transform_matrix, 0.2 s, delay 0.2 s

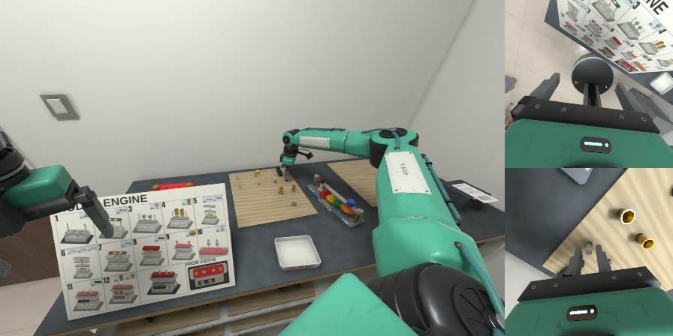R 638 -582 46, 0 0 -100, -57 82 0, 27. L 411 122 317, 0 0 -100, 0 -100 0, 110. Base. Head -32 33. Camera 131 -49 557, 71 -44 -55, -53 -85 0
right matrix: -0.822 -0.570 0.005 0.638 -0.570 0.822 -0.002 -0.582 -0.003 -0.004 -1.000 0.046; gripper: 0.027
left matrix: 1.000 0.000 -0.001 0.411 0.000 -1.000 0.002 0.122 -0.001 -0.002 -1.000 0.317; gripper: 0.110
base: 0.000 0.000 0.000
head: -0.560 0.577

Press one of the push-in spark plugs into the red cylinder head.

right matrix: -0.822 -0.570 0.005 0.637 -0.570 0.822 -0.002 -0.582 -0.003 -0.005 -1.000 0.046; gripper: 0.000
left matrix: 1.000 0.000 -0.001 0.411 0.000 -1.000 0.001 0.122 -0.001 -0.001 -1.000 0.317
